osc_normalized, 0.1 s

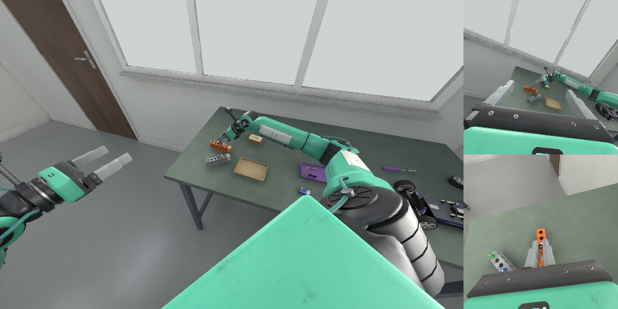R 698 -377 883, 61 38 -70, 53 -85 0, 9. L 522 41 1129, 44 -90 -7, -87 -44 22, 110. Camera 122 -48 1404, 59 -41 -70, -57 -82 0

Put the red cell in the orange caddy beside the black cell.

[-0.001, 0.000, -0.015, 0.000, 0.000, 0.000, 1.00, 0.000, 0.000, 0.000, 0.000, 0.000, 0.000, -1.00]
